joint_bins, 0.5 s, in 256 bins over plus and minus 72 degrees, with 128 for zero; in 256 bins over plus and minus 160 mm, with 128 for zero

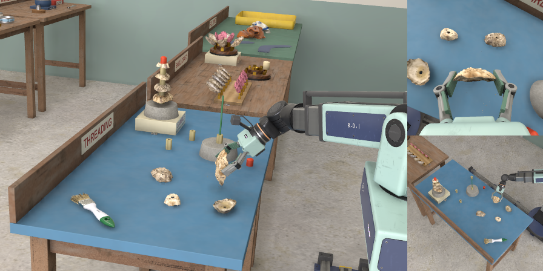R joints 55 75 54 54 48 -65 77, 523 -411 81, 70 17 -69, 42 -88 21, 74. Torso joints 696. Base. Camera 300 1162 730, 17 -93 -33, -98 -20 7

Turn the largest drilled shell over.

130 116 132 132 169 134 113 170 128 128 128 128
